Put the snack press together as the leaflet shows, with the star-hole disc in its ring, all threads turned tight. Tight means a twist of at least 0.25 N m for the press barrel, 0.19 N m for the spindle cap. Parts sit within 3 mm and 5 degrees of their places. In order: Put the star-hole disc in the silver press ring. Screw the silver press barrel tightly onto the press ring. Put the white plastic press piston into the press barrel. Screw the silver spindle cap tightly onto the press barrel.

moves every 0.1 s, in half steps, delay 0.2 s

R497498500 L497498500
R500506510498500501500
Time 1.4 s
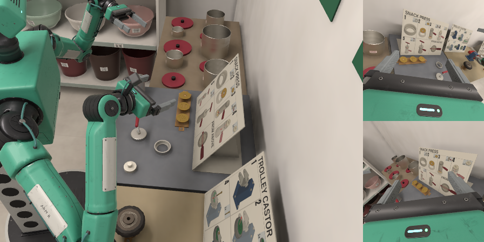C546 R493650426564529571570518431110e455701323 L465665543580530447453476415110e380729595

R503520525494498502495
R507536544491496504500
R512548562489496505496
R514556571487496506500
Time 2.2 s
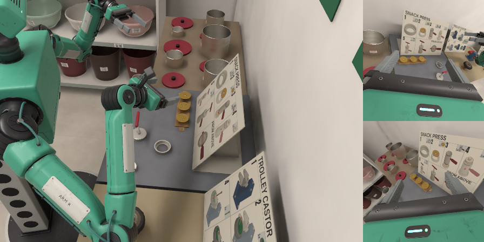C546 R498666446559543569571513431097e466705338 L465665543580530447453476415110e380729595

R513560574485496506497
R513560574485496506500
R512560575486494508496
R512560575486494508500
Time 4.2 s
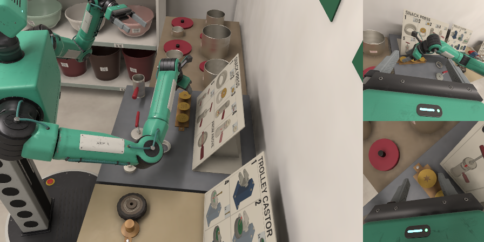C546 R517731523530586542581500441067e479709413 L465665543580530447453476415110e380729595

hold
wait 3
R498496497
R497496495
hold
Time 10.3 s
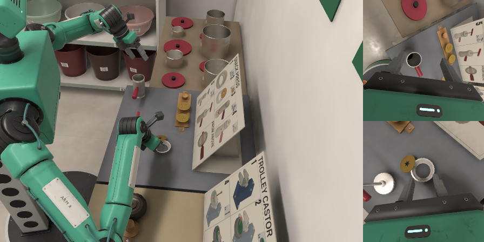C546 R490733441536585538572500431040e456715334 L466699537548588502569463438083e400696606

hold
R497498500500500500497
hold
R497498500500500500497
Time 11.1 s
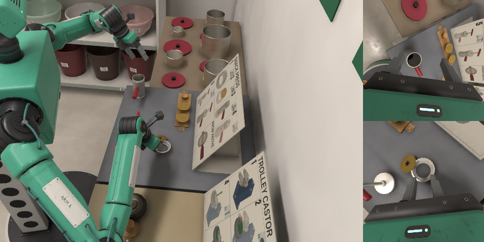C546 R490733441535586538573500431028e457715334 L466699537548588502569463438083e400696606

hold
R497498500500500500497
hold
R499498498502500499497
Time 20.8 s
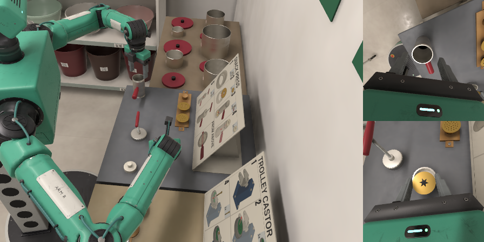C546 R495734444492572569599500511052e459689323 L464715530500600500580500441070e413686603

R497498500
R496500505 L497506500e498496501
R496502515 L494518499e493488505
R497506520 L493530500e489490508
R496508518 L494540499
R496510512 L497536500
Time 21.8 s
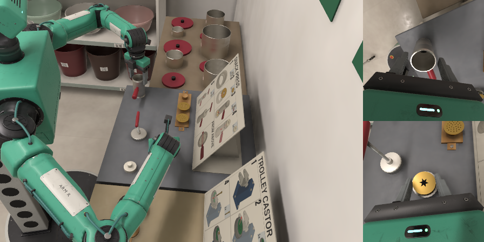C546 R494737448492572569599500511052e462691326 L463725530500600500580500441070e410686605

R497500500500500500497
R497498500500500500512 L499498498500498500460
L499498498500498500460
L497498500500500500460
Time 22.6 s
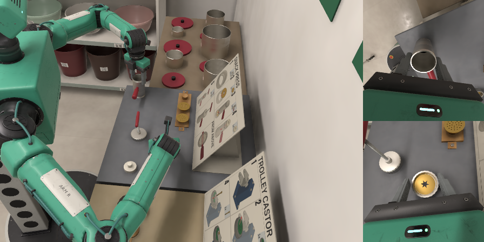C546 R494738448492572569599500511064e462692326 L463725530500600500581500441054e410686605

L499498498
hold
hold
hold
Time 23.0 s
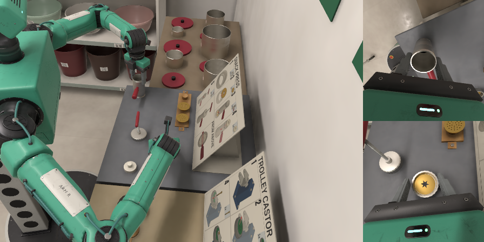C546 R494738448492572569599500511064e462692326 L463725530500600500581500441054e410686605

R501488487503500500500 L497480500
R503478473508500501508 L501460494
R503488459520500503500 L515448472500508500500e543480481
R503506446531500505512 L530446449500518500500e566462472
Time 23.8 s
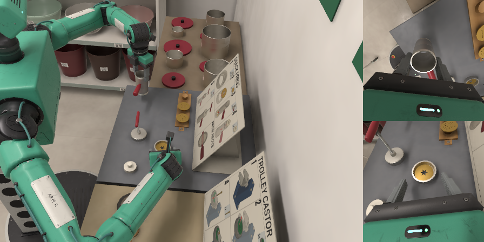C546 R496737436490556582599501511080e449694316 L469713521500600500574501433054e423678599

R500502483513502501500 L540460425499526498500e569462438
L536468420500526500500e571480430
R498498501 L533478415498526501500e562470431
L529488413497526500500e553456430
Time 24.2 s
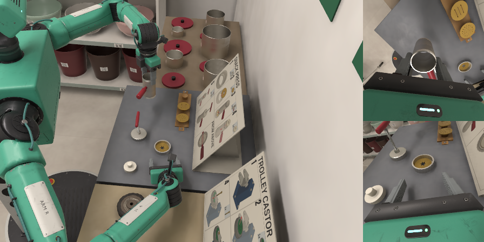C546 R497739428490541591599500511084e441698312 L479704504500600500560500420054e439667586

L522500411499526498500
L518510408499528498500
L513522412499526498500
R498498501 L509530413499524498500
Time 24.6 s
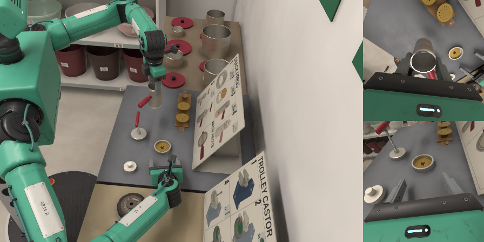C546 R497739428490540591599500511084e441699311 L485702485500600500543500410054e451660570

L505536413499524498500
L501538416498524501500
L500536421498524501500
L501532428499522498500
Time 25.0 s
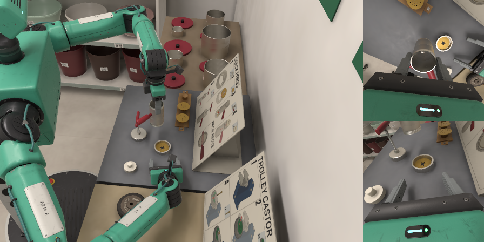C546 R497739428490540591599500511084e441699311 L488708465500600501524500403054e460663553

L501524446499516498500
L499516464499510498500
L498506484
hold
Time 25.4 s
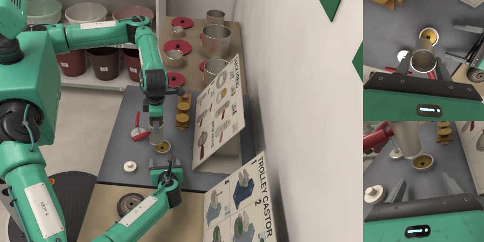C546 R497739428490540591599500511084e441699311 L488716449500600500509500400054e465666539

L497498502498500501500
L497498502
L501498502
L512500504
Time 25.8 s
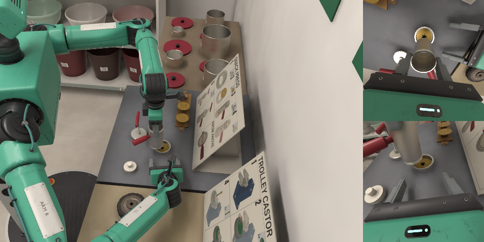C546 R497739428490540591599500511084e441699312 L488717447500600500507500400054e465667537

L523502505
L523508505
L518512504
L510514503
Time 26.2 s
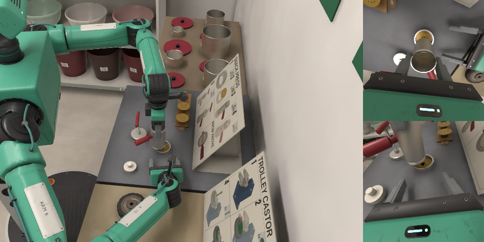C546 R497739428490540591599500511084e441699311 L491717447500600500507500400054e465668536

L501514502
L498514501
L498512501
L498506501
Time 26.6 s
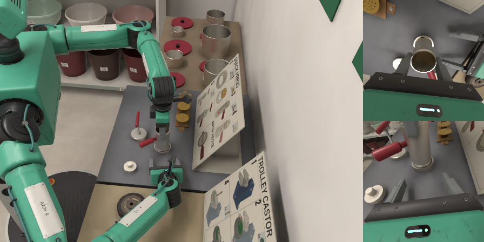C546 R497739428490540591599500511084e441699311 L494721447500600500507500400054e466669536

L498506501
hold
hold
L498506501500516500500
L498506501500536500500
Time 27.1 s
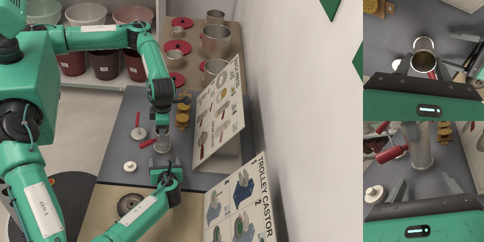C546 R497739428490540591599500511084e441699312 L494722447500600500507500400054e466670536

L498506501500566500500
L498506501498592501500
L498506501498604501500
L498506501498606501500
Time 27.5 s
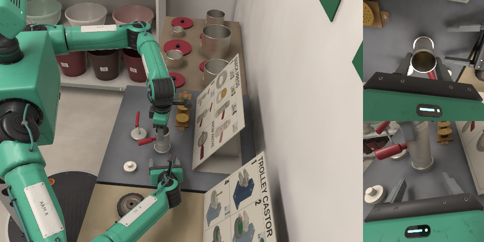C546 R497739428490540591599500511084e441699312 L494722447500600500479500402054e466670536

L496506501498606501500
L496506501497606500500
L496506501498608501500
L496506501498608501500
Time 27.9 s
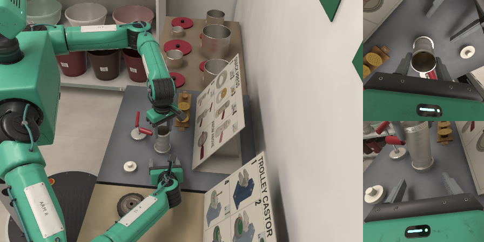C546 R497739428490540591599500511084e441699312 L494722448500600500416500446054e466670536

L496506501498606501500
L496506501498608501500
L497506502498606501500
L497506502500606503500
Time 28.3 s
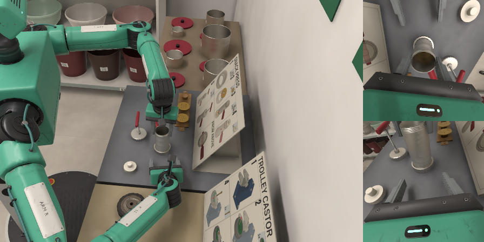C546 R497739428490540591599500511084e441699312 L494722447501600500403501523053e466670536

L497506502500608503500
L497506502500608503500
L497506502500608503500
L497506502500606503500
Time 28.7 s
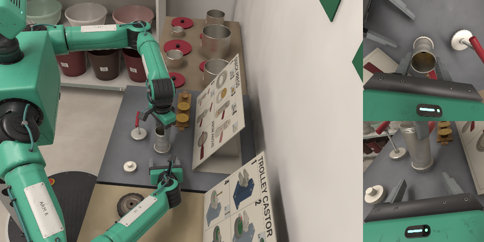C546 R497739428490540591599500511084e441699312 L494723447501600500449500586053e466670536

L497506502500606503500
L496506501498606501500
L496506501498606501500
L496506501500604503500
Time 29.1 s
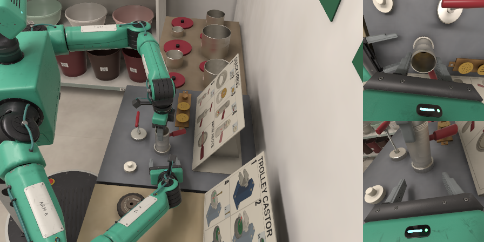C546 R497739428490540591599500511084e441699312 L494723447500600500527500596053e466670536

L497506502498578501500
L497506502498550501515
L497506502501524502500
hold
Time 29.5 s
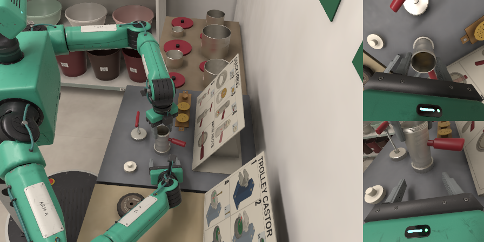C546 R497739428490540591599500511084e441699312 L494723447501600500583499555053e466670536

hold
hold
hold
hold
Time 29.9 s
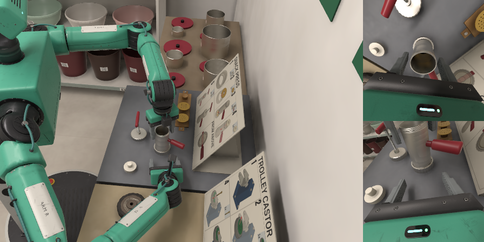C546 R497739428490540591599500511084e441699311 L494724447500600501589500546068e466670536

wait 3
L497498502
hold
hold
L497494502500486500500
L497490502500466500500
L498490501500436500500
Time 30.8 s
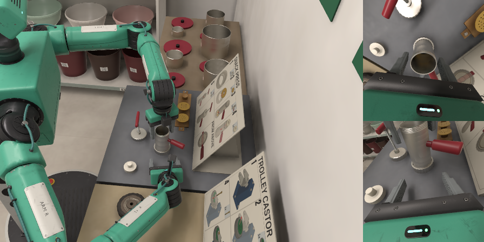C546 R497739428490540591599500511084e441699311 L494724448500600501589500546068e466670536

L498496501500412500500
L498498501500402500500
L497498502502398499500
L497498502502398499500
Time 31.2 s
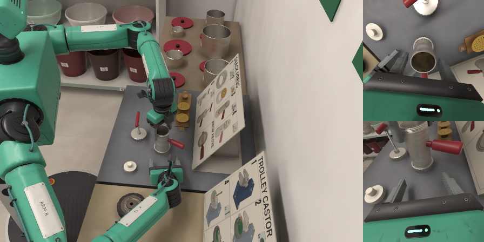C546 R497739428490540591599500511084e441699311 L494722448500600500560500580068e466669536

L498498501500400500500
L498498501500398500500
L497498502502398499500
L497500502502398499500
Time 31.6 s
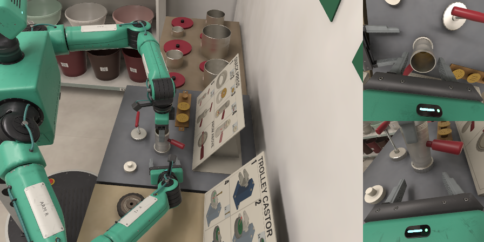C546 R497739428490540591599500511084e441699311 L494722448500600500488500599068e466669536

L498500501502398499500
L498498501500398500500
L498498501499398498500
L497498502502398499500
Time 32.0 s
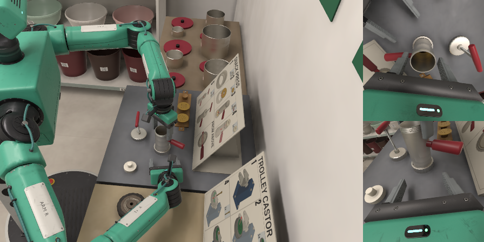C546 R497739428490540591599500511084e441699311 L494722448500600501422499562068e466669536

L497498502502400499500
L498498501500400500500
L498498501500398500500
L497498502502398499500
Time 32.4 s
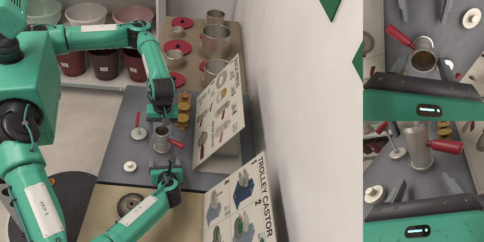C546 R497739428490540591599500511084e441699311 L494722448500600500400500490068e466669536

L497498502502398499500
L498498501502398499500
L498498501500398500500
L496498501500400500500
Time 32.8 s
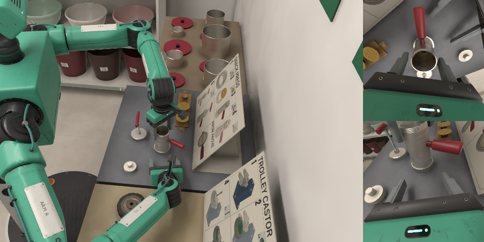C546 R497739428490540591599500511084e441699311 L494722448500600500436500424068e465669536

L497498502502400499500
L498498501502398499500
L498498501500398500500
L498498501500398500500
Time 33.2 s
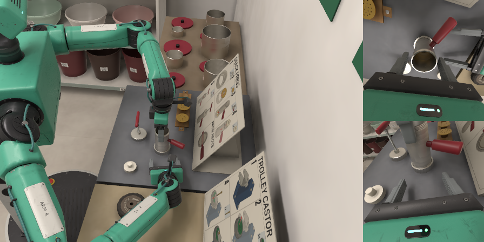C546 R497739428490540591599500511084e441699311 L494722448500600500507500400068e465669536

L497498502502398499500
L497498502502400499500
L498498501500404500500
L498498501500426500500
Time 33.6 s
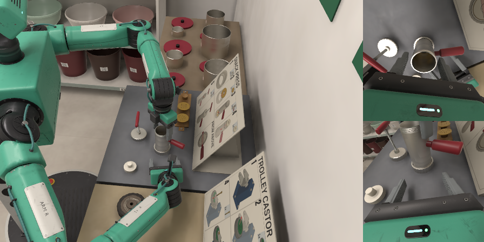C546 R497739428490540591599500511084e441699311 L494722448500600500575500433068e465668536

L498498501500452500500
L497498502500476500500
hold
hold
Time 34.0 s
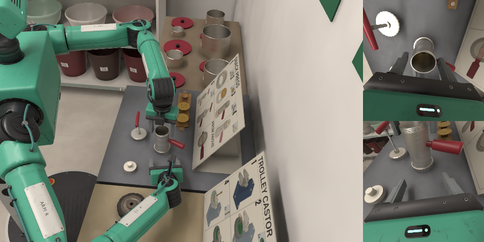C546 R497739428490540591599500511084e441699311 L494722448500600500599500483068e465668536

L497498500500502500460
L497498500500500500460
L498498501500500500460
L498498501500500500490
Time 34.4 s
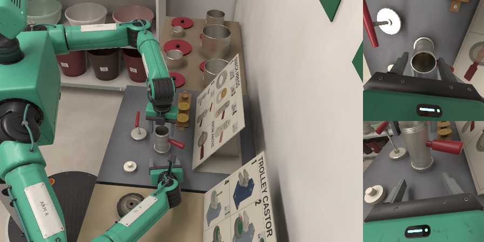C546 R497739428490540591599500511084e441699311 L494722448500600500599500486067e465668536

L498498501500500500490
L497500502500500500490
hold
hold
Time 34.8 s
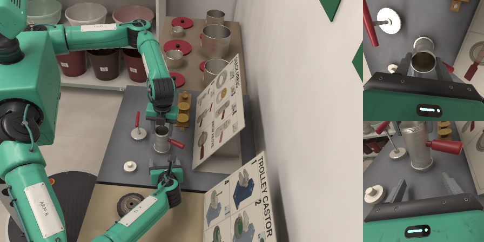C546 R497739428490540591599500511084e441699311 L494722448500600500599500487054e466668536

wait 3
L498504501500516500500
L498506501500536500500
L498508501500564500500
L498508501500590500500
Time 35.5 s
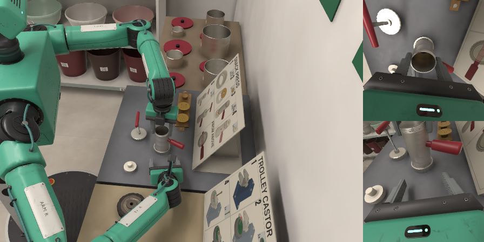C546 R497739428490540591599500511084e441699312 L494722448500600500598500482054e465668536

L497508502498600501500
L497508502498602501500
L497508502498602501500
L497508502498602501500
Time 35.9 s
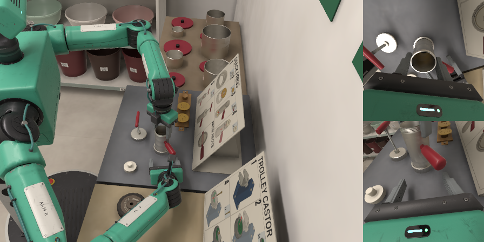C546 R497739428490540591599500511084e441699312 L494722448500600500571500430054e466669536

L497508502498602501500
L497508502498602501500
L497508502498604501500
L497508502498602501500
